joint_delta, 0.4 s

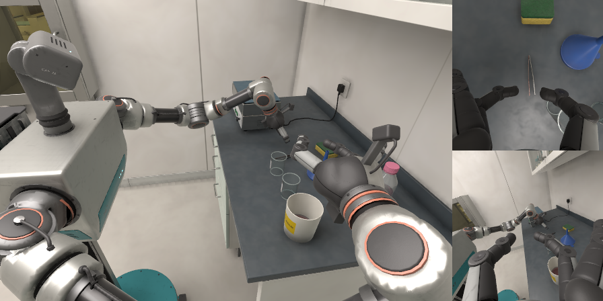R joints 71 32 -20 67 -57 88 -127, 616 -215 444, 4 100 -7, 98 -5 -20, 30, tips 0 -30 145, 23 102 129, 0 18 147, -23 102 129. L joints 63 33 -31 76 -140 96 -66, 745 331 107, 47 5 -88, 14 -99 2, 32, tips 0 28 129, 23 -102 129, 0 -21 131, -23 -102 129. Torso joints 675. Base. Camera 422 -562 689, 6 81 -58, 100 -8 -1

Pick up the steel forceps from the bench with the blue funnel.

R501500500501500500501488t500509498i500501500m500496499r500501500 L569438386308489459539493t500494500i500500499m500502499r500500499 B500500500
